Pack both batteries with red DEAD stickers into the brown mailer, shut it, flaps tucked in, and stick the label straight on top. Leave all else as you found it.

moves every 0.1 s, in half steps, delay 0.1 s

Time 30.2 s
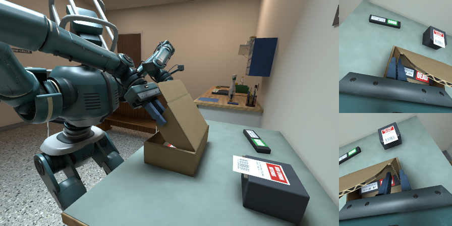C516 R500536357566570472455506411022e421482312 L522539408567569475471494405002e495474491

R470472511522502505500
R471478507539502510500 L498502500500500500500
R478486503551502515500
R484490500557502516500
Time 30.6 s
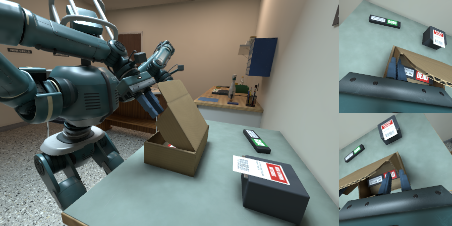C516 R494531358559580494452528417022e412485306 L522539408568569475471494405002e495474491

R485488499559502516503
R487488497558502514500
R489488496556502514500
R491490496556502514500
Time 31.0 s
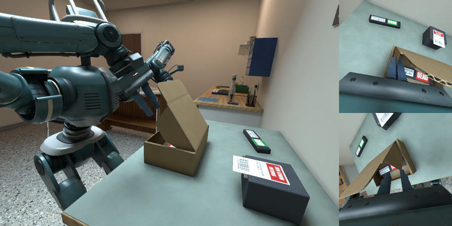C516 R491529357552582523448552432025e405496298 L522539408568569475471494405002e495474492

R493488495558502514500 L500500500
R495486495558502514500e476542483
R497486495558502514503
R499484494558502512500
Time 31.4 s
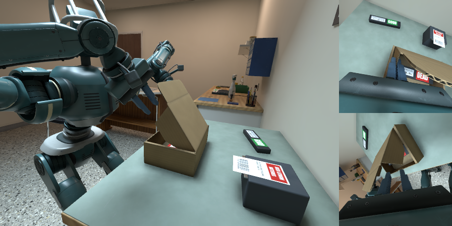C516 R490526356544570556440569459025e400506294 L522539408568569475471494405002e495474492

R499482494558502512503
R501480496558500512500
R505480495558500514500
R507480496558502514500
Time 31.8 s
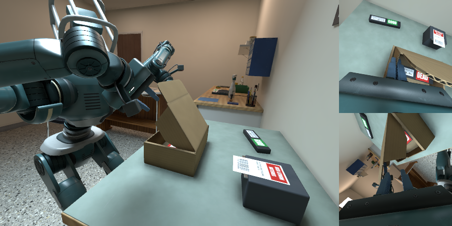C516 R490522355539545580433574491028e398515292 L522539408567569475471494405002e495474492

R510478498558502512500
R510476498558502512500
R511476495556502512500
R510480498545500508500
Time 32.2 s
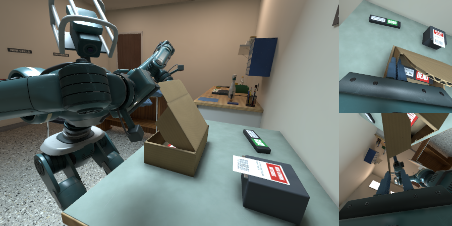C516 R492518354538512592427565521028e398523292 L522539408567569475471494405002e495474492

R508486498532500505500
R504492499517500502500
R502498500
hold
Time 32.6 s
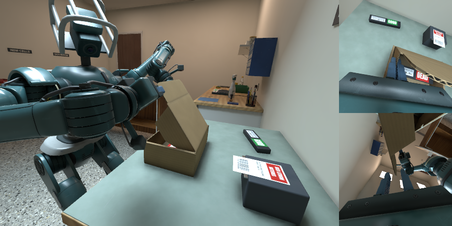C516 R494516354537499593425559530028e399526292 L522539408567569475471494405002e495474492

hold
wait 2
R505498515500500502500
R512496528
R514496536
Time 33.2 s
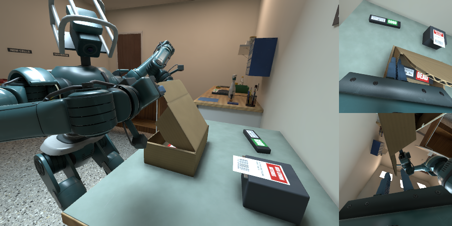C516 R495515357537500593425558530028e401526292 L522539408567569475471494405002e495474492

R516496533e519488504
R512498526e517492502
R505500515
R501500506
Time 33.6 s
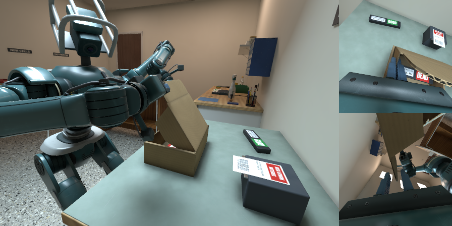C516 R497515362537500593425558530028e404524292 L522539408567569475471494405002e495473491

hold
hold
R500500500500500500471
hold
hold
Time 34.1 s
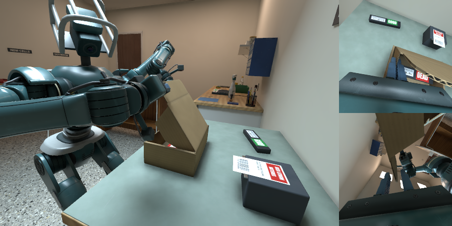C516 R497515362537500593425558530021e404524292 L522539408567569475471494405002e495473491

hold
hold
hold
hold
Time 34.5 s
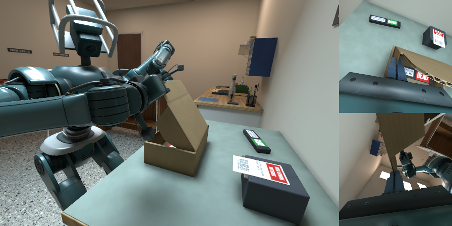C516 R497515362537500593425559530002e404524292 L522539408568569475471494405002e495473491

hold
L500500500500500500520
hold
hold
L500500498
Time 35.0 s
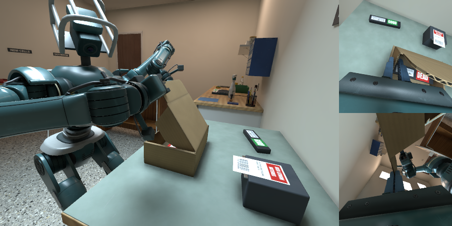C516 R497515362537500593425559530002e404524292 L522539408568569475471494405022e495473491

L496496501
L487486505
R498502500497500497500 L474478512504504501500
R494506501493500485500 L463476518511510504500
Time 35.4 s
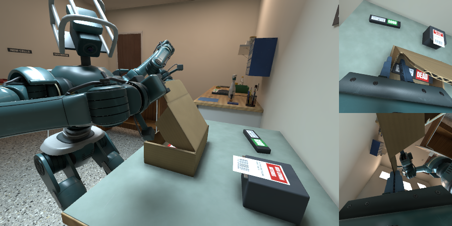C516 R497515362537500593425559530002e404524292 L520537409567569475470494405022e494472493

R489510505488500474500 L458480524522520507500e486500528
R485516505486500464500 L459488529535530509500e490506529
R485518505483500459500 L464490531541536509505
R487518505482500455500 L466484532541538511500
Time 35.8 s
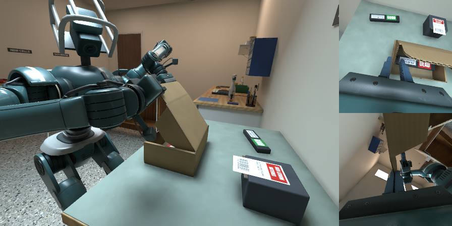C516 R494517364537500593442578524002e402528292 L511533415558578479452513413026e491473499

R489518505482500455500 L471472525539540512508
R491520504482498455500 L478462519538542512500
R491522504482498455500 L486454509536544513507
R491522504482498455500 L491444498534546513500
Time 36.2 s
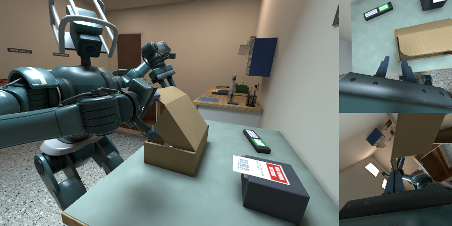C516 R492521364537500593466593514002e400532292 L506527419547587485430527434039e490473502

R493522504482498455500 L498440480532546515508
R495524503482498455500 L503440460530548516500
R496524501482498455500e496512501 L508448443527550519508
R498524500482498455500e500512502 L507460431523552520500
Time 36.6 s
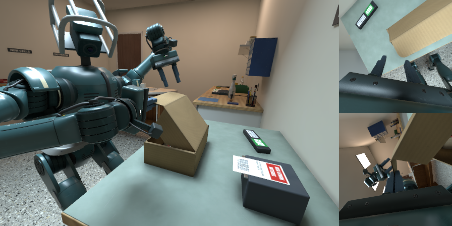C516 R490526365537499593502600500002e398536292 L506513412530595492408527473057e492471491

R500522500480500457500 L507478421519550522507
R500522500480500457500 L503494413518550525500
R502522500482500457500 L503510411514550528503e520516395
R504522499482500455500 L502522416512550528500
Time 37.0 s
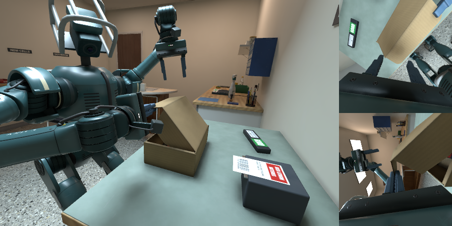C516 R490530365537500593532594487002e398539293 L507511394510599497401510511067e497472469

R506520499483500459500 L503536430510544525500
R506516499484500467500 L501554449506536519500
R504512499491500479500 L500568471503522512500
R502506500496500491500 L499576488
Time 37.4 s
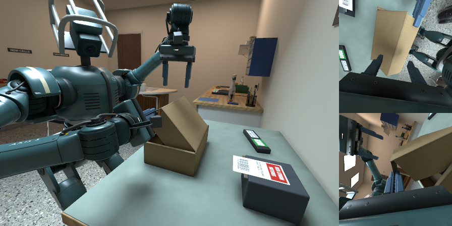C516 R491533365537500593553582479002e398543293 L507519383496600502407495535067e502480455

L500570498
L500554502
L498536502500500500500
L500520500
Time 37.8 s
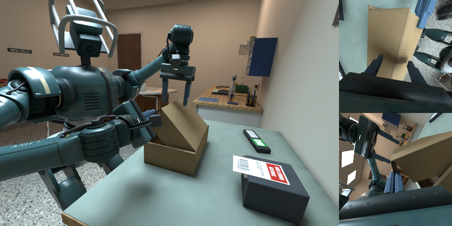C516 R491534365537500593555581478002e398543294 L506533383495600502407494537067e505484457

L500510500
hold
hold
hold
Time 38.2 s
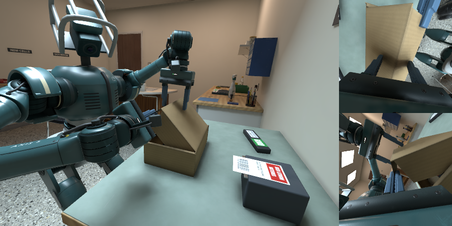C516 R491534365537500593555581478002e398543294 L506534383495600502407494537067e505485457

R502502500500500500511
hold
hold
hold
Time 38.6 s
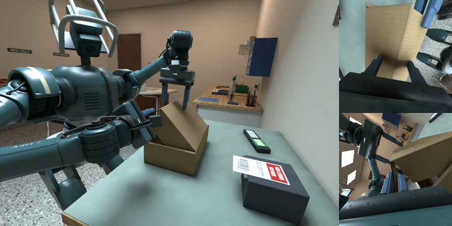C516 R491534365537499593555581478013e398543294 L506534383494600502407494537068e505485457

R499500496
R495500487
R490500472500500502500
R486500456
R496506444505506511500 L502504498499500496497
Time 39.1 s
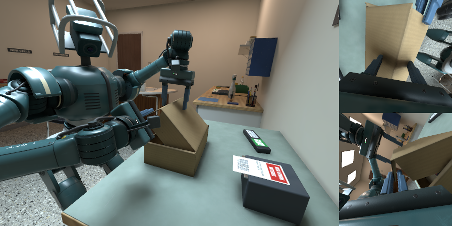C516 R489534359537500593554581478013e395542293 L506534383494600502407494537068e505485457

R514512435512516526500 L502506498496500493500
R539520436518522537505 L503512497492500483494
R562526439522526542500 L503518497488500474500e490480521
R580532443522526542505 L504522499487500468495
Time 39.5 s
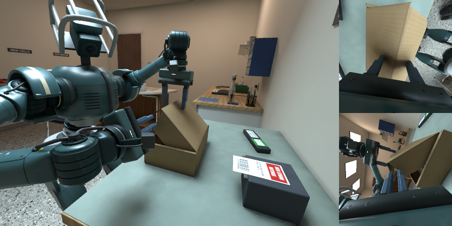C516 R494537348548499588535592482018e394541293 L506535383502600499407502537060e504483459

R589536448519528541500 L504524499486500464500
R595540450519528541503 L502524500486498464496
R598542452521528538500e559494507 L500524500485498462500
R598542454521528538503 L498526500485500462497
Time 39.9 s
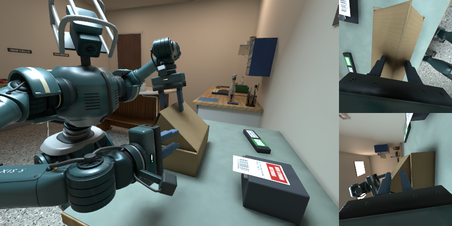C516 R513544337563504577503600492025e404542294 L506539383526596490411528535052e502478463

R599542456518528537500 L496530501486502464500
R592540461516524535500 L494534501486500464497
R579534466513522530500 L493538504486500464500
R554524476509516521500 L491538504488500472503
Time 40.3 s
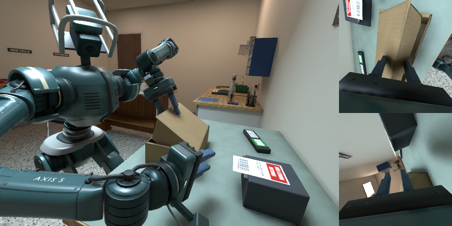C516 R532552329574512566477597507028e418540298 L504545383550585481421553531048e498474461

R526512488504508509500 L489534505
L491526504501502506500e501504494
L491516504509502523500
L493508504514500534504
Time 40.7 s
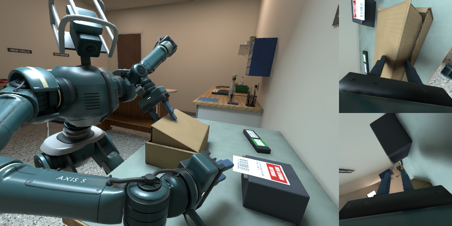C516 R538555326577515562471595512028e421539299 L502551384554582478424558530052e498474460

L491506504516500537500
L491504504516502537500
L491508504517502539500
L491512504515500540503
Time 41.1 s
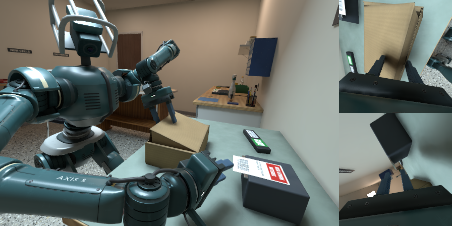C516 R537555326577515562471595512028e421539299 L500552385531594488412533535056e503480462

L491518504515500540500
L493524504513500532500
L495532503509500523500
L497530503507500511500
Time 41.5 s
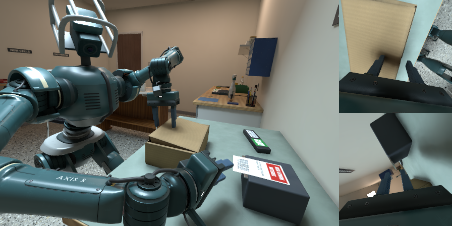C516 R538555326577515562471595512028e421539299 L499555386507600497407508537060e507487460

L498520502503500505500
L498510500
hold
hold
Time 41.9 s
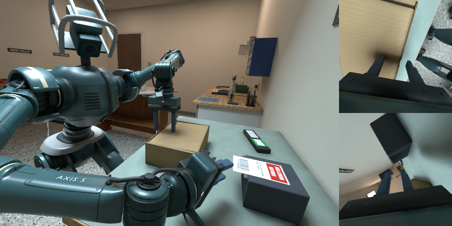C516 R537554326577515562472595512028e421539299 L498558386504600498407504537059e508488460

hold
R505502505 L500490502
R510502508 L503474503500494502496
R515502511 L518464508498474502500
R517502513 L532466513498454502493e492480520
